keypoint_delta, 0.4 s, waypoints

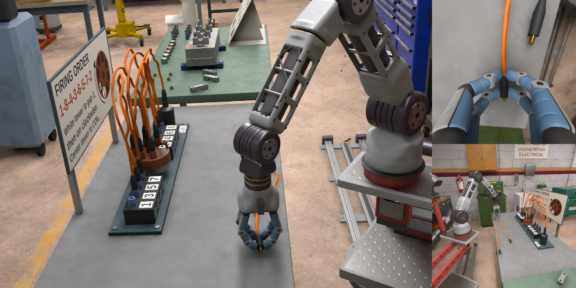R 46 750 1028, -2 100 1, 100 2 4, 4, tips 19 -10 146, 18 10 146, -18 13 146, -18 -13 146. Base. Camera 773, -3 43 90, 100 8 0

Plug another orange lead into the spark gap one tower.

R458489493440478550428486559t500525486i500465477m500464477r500536478 B500500500
